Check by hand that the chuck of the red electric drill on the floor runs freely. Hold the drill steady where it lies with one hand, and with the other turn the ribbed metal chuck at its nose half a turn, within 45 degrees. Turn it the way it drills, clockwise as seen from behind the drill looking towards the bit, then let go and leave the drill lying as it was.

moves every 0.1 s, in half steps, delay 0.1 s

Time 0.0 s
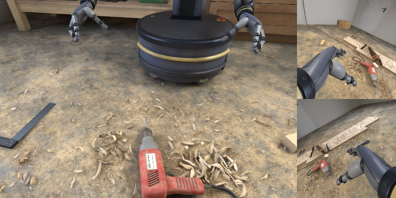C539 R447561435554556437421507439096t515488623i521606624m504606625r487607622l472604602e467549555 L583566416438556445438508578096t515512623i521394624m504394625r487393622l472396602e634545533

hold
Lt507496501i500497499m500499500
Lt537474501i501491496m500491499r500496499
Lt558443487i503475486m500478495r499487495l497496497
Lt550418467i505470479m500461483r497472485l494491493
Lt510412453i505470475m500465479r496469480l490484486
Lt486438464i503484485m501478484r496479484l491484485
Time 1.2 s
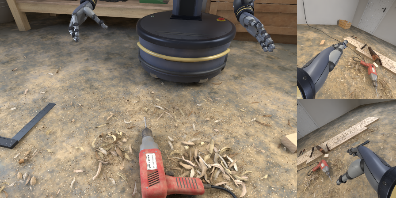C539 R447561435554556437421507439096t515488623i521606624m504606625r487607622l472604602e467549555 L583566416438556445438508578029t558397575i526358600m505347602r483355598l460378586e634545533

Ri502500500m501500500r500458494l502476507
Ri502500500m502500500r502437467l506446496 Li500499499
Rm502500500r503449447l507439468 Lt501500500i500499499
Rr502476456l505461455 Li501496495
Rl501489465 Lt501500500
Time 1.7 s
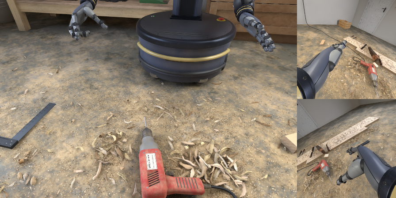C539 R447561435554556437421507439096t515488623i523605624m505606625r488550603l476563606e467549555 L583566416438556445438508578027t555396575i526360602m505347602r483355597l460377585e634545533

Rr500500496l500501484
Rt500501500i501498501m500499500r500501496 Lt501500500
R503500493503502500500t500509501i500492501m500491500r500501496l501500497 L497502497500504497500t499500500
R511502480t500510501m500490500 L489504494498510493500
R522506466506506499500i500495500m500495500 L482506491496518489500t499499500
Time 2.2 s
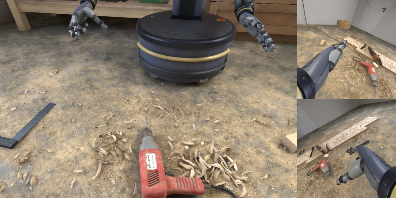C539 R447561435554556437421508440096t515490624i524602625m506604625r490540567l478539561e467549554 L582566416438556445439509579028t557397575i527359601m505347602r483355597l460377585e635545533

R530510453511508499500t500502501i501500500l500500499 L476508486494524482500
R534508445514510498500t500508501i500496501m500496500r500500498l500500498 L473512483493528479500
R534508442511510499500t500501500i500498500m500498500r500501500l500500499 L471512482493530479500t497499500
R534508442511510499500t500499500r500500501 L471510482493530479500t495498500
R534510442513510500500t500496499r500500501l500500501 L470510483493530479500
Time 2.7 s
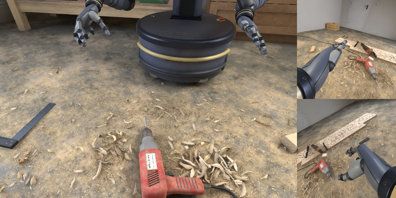C539 R455564422550561438417514446078t515502625i524595626m506595625r490540565l479539559e473558539 L576569412436563456460521589028t556396574i527359601m505347602r483355597l460377585e646547519

R536510442513510497500e512518428 L470512483493530479500t501500500
R535508444513508497500e494508434 L470512483493530479500t501500500
R534508442513508500500e486504435 L470510483493530479500
R534508442511510499500e487500433 L470510483495530481500t501500500
R535510444511510499500e487498433 L470512483495530481500
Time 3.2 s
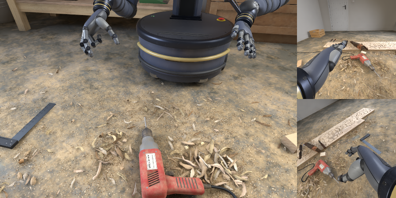C539 R464566407546567442413521456083t515498624i524596625m506596625r490540566l478539560e475563519 L567572408439573470492532594027t554395574i527359601m505347602r483355597l460377585e656545498

R535510444511510499500e490496430 L470510483492530481500
R534508442511510499500e489492427 L470510483492530481500
R534508442513508497500e492488427 L470510483493530479500
R534510442513508497500e492484427 L470510483493530479500
R535512444511510499500e495482429 L470510483493530479500
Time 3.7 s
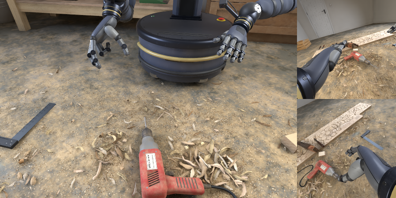C539 R473569391541573445410527467083t515498624i524596625m506596625r490540566l478539560e472561500 L559576404447583481524536590028t556396574i527359601m505347602r483355597l460377585e661540475

R534514445511510499500e497478431 L470510483493530479500
R534516445511508499500e494474431 L470512483493530479500
R535520446511506499500e490470433 L468516485495530481500
R536522449510508498500e490468436 L467520484495530481500
R533524449508508499500e495464437 L467526484492530481500
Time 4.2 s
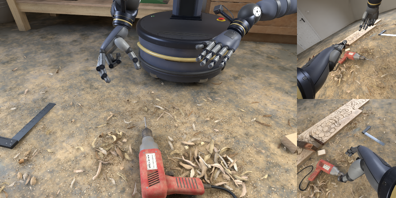C539 R482574376538578450408531477083t515498624i524596625m506596625r490540566l478539560e471555481 L551580400460591489555533577028t556396574i527359601m505347602r483355597l460377585e658533455

R533526449508506499500e505466440 L464532484492530481500
R534528451508506499500e524472445 L464538484493530479500
R535530454508506499500e540476447 L464544484493530479500
R531526458507506498500 L468542485494526482500
R526520464506504499500 L474534487496520486500
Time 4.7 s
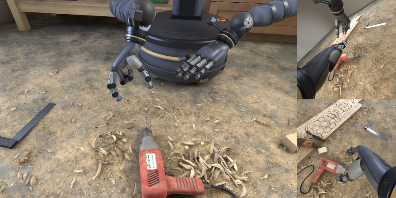C539 R491581364536581454407533486083t515498624i524596625m506596625r490540566l478539560e475546465 L543589396474596492578526557028t556396574i527359601m505347602r483355597l460377585e647528437

R518514474503504500500 L482524491496516489500
R512510482503504500500 L487516494496512492500
R506508489 L493510497498506496500
R504502495 L496506499
R501500498
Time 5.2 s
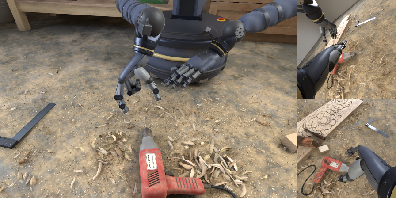C539 R496586356535583456406534491083t515498624i524596625m506596625r490540566l478539560e482542458 L538596393484598491589518543028t556396574i527359601m505347602r483355597l460377585e639526430

R501500498 L500500500500500500500
hold
hold
hold
R500504500 L500502500
R500514500e497512500 L500514500e498508496
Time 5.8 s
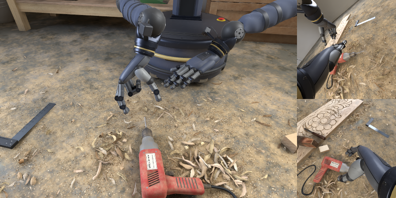C539 R496586356535583456406534491083t515498624i524596625m506596625r490540566l478539560e482542457 L538597393484598491589518543028t556396574i527359601m505347602r483355597l460377585e639526429

R500528500e497528500 L500528500e499522494
R499540502e500540500 L500540500e500538497
R500548500e502542501 L500548500e497546500
R500552500e502542501 L500552500e496548502
R500546500e502542501 L499546502e497544500
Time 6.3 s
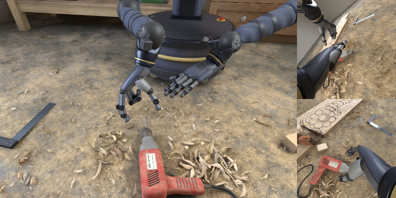C539 R496596356535583456406534491083t515498624i524596625m506596625r490540566l478539560e482549457 L538607393484598491589518543028t556396574i527359601m505347602r483355597l460377585e638533429

R500540500e500542500 L499540502e498542499
R500538500e500542500 L500538500e500542500
R500540500e500542500 L500540500e500542500
R500542500e500542500 L500542500e498542499
R500542500e500542500 L500542500e498542499
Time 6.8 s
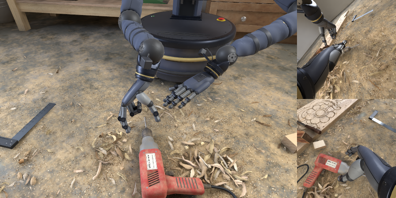C539 R496608356535583456406534491083t515498624i524596625m506596625r490540566l478539560e482560457 L538618393484598491589518543028t556396574i527359601m505347602r483355597l460377585e638545429

R500540500e500542500 L500540500e500542500
R500538500e500542500 L500538500e500542500
R500538500e498542499 L500538500e500540500
R500532500e497540500 L500532500e501538498
R500522500e497532500 L500522500e503528497
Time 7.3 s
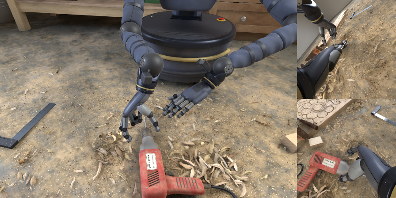C539 R496618356535583456406534491083t515498624i524596625m506596625r490540566l478539560e482572457 L538629393484598491589518543028t556396574i527359601m505347602r483355597l460377585e638556429

R500508500 Le501512498
hold
hold
hold
hold
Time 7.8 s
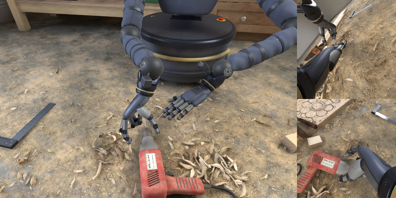C539 R496620356535583456406534491083t515498624i524596625m506596625r490540566l478539560e482576457 L538631393484598491589518543028t556396574i527359601m505347602r483355597l460377585e639559429

R501508498
R505518497
R508528493
R510536490
R513538490
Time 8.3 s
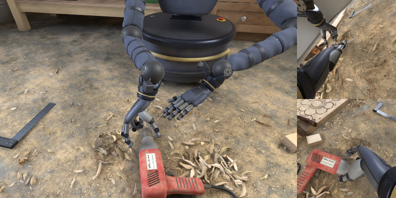C539 R497625355535583456406534491083t515498624i524596625m506596625r490540566l478539560e484576457 L538631393484598491589518543028t556396574i527359601m505347602r483355597l460377585e639559429

R515536491e513488487
R511532493e507486485
R509526495e507488488
R508520496e506490489
R505514497e503492490
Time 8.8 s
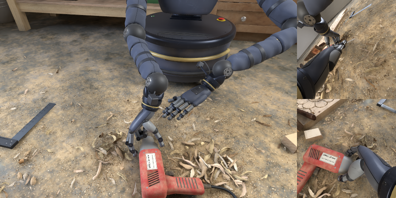C539 R501634353535583456406534491083t515498624i524596625m506596625r490540566l478539560e487573454 L538631393484598491589518543028t556396574i527359601m505347602r483355597l460377585e638559429

hold
R503506500501500498500
hold
R503506500
Rt500506500i500496500m500496500 L498500499
Rt500513500i500488500m500488500 L493504497
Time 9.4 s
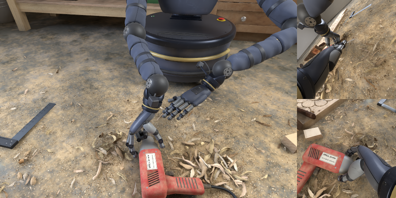C539 R501634352534583457406534491083t515498624i524596625m506596625r490540565l478539560e487571452 L538631393484598491589518543028t556396574i527359601m505347602r483355597l460377585e638559429

Rt500513500i500488500m500488500 L483510492
Rt500513500i500488500m500488500 L473516486501502498500
Rt500507500i500498500m500497499 L467518481
Rt501523498i499491500m500490498r500501498l501500498 L465518480
Rt503538492i499484498m500483496r500500497 L464520481
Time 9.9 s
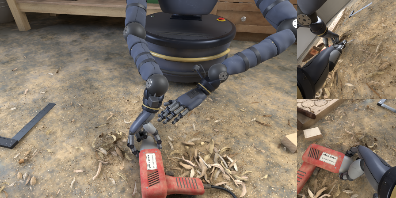C539 R501634352534583457406534491063t515507624i524585626m506586626r490540565l478539560e487571452 L532634390485599492589517542028t556396574i527359601m505347602r483355597l460377585e632560426

Rt503543490i499481498m500480496r500500497l501501497 L470518483
Rt503544489i499479497m500478495r500500497 L477514487
Rr500500497l501500498 L485510490
Rl500500498 L488506496
Rr500500497l500500498 L493504497
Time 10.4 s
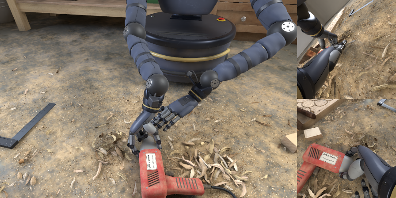C539 R501634352535583457406534491060t515510624i523584625m506586625r490541561l479540556e487571452 L525638386485599492589517542028t556396574i527359601m505347602r483355597l460377585e623562424

hold
Rr500501497l500501498
hold
hold
R503504500r500501499l500501498 L501514498500502500500
R503502500 L501524498
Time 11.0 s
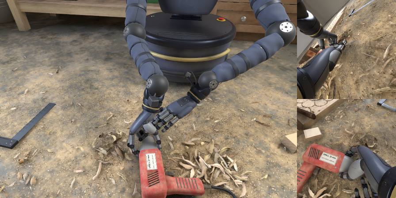C539 R501634352535583456407534491060t515510624i523584625m507586625r490541557l478541553e487571452 L524639386485598492589517542028t556396574i527359601m505347602r483355597l460377585e622562424

L506522499
Rr499501499 L513516503
L513514503m499502503
L510512503m498503504
L507510503m498504505
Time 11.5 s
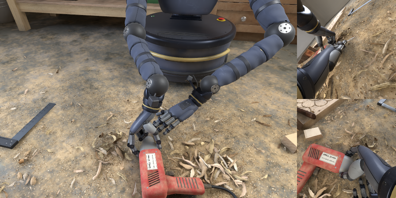C539 R501634352535583456407534491060t515510624i524584625m507586625r490543556l478542551e487571452 L526643386484598491589519541029t556396574i527359601m505344598r483355597l460377585e622563424

L506510502t501500500
L504510501t501500500m499505505
L503512503m499505506
L502512504t501500500
Rt505543488m498477495 L500510503m501504505
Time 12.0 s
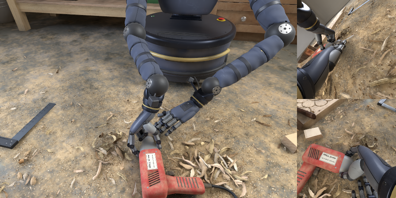C539 R501634352535583457407534491060t514510624i524584625m507586625r489543556l478542551e487571452 L527644386483598491589519541029t556396574i527359601m503346601r483355597l460377585e622564425

L499510502
L497510503m502503503
R502502501 L496508502t498500500
L498506499m501498498
L501508498m500497496
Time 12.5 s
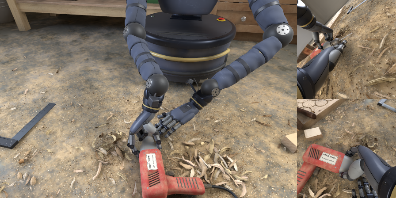C539 R501634352535583457407534491060t515510624i524584625m506586625r489543556l478542551e487571452 L527647386484598492589518541026t557396574i527359601m504350606r483355597l460377585e621564425

L507512501m500497496
L514508501
L518496499
L513470500t500499500
L504450501
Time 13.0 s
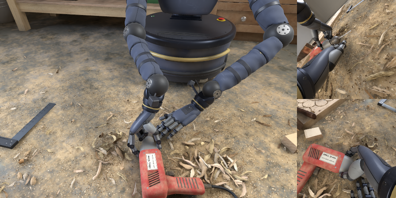C539 R501634352535583457407534491060t515510624i524584625m506586625r489543556l478542551e487571452 L530648386484598492589517541028t555396574i527359600m504347602r483355597l460377585e622564425

L480450499
L463466496
L466484498t501501500
hold
L496500499t500500501
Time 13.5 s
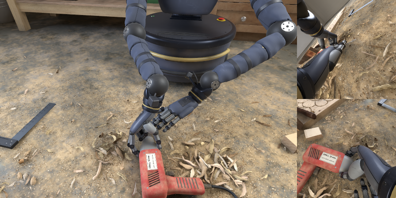C539 R501634352535583457407534491060t515510624i524584625m506586625r489543556l478542551e487571452 L525638386485599492589517541028t555396574i527359600m504347602r483355597l460377585e622561423

hold
hold
hold
L499514502500498500500
L497528503
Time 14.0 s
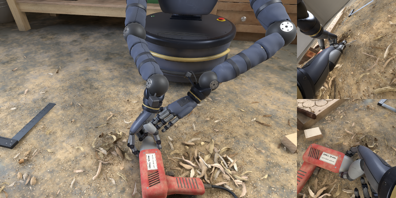C539 R501634352535583457406534491060t515510624i524584625m506586625r489543556l478542551e487571452 L524638386485598492589517541028t555396575i527359600m504347602r483355597l460377585e622561423

L503526503500498500500
L512516502m500501502
L513512503m499501502
L510510503m499502503
L509510502m499504505
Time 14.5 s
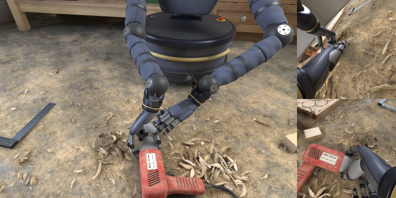C539 R501634352535583457407534491060t515510624i524584625m506587625r489543556l478542551e487571452 L525643386484598491589519542030t555396575i527359600m505343598r483355597l460377585e622565425

L506510502m499505506
L506510502
L504512501m500505506
L503512503m500506507
L502512504
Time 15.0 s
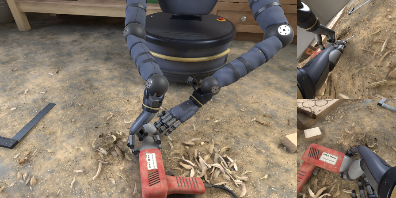C539 R501634352535583457407534491060t514510624i524584625m506587625r489543556l478542551e487571452 L527644386483598491589519542029t555396575i527359600m505344599r483355597l460377585e622565426

Rt506542489i498478497 L502512501m499506507
L499512502
L496512502m499505505
L496512502
L500512500m501500500
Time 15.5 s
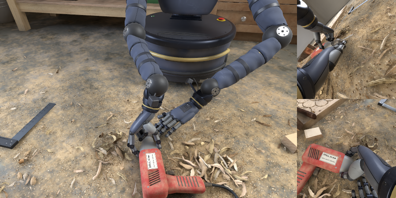C539 R501634352535583456407534490060t515510624i523584625m506587625r489543556l478542551e487572452 L527647386483598491588519543026t555396575i527359600m503350606r483355597l460377585e622566427

L508510499m501496496
L514506501m501496496
R500502500 L517496501m501497496
L513472500
L504448498m500499499
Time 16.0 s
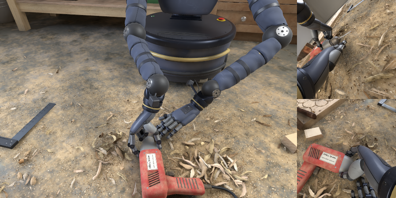C539 R501634352535583457406534490060t515510624i523584625m506586625r489543556l478542551e487571452 L529649387485598492589517542028t555396575i527359600m504348603r483355597l460377585e622566426

L481450498
L461466497
L466482498
L487494497
L497502500
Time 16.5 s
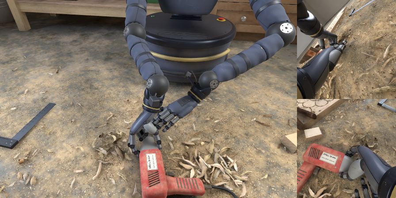C539 R501634352535583456406534491060t516510624i523584625m506586625r489543556l478542551e487571452 L524638386485598492589517542028t555396575i527359600m505346602r483355597l460377585e622563424

hold
hold
hold
Rt502522497i500489499m500488498 L507488508
Rt499500500i500500501m500499500 L513474516
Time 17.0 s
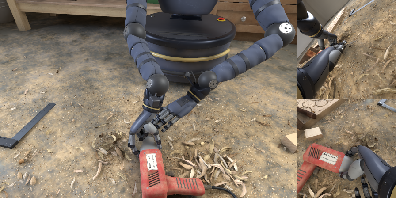C539 R501634352535583457406534491060t516510624i523584625m506586625r489543556l478542551e487571452 L524638386485598492589517542028t555396575i527359600m504346602r483355597l460377585e622563424

Rt500499500i500502500m500501500 L518460525
Rt500498500i500503500m500503500 L523448532e547482505
Rt500498500i500504500m500504500e494496498 L528444535
Rt500491499i500507500m500508500r500499502l500499501 L528442535
Rt500488499i500511500m500511500r500499504l500500503 L525442536
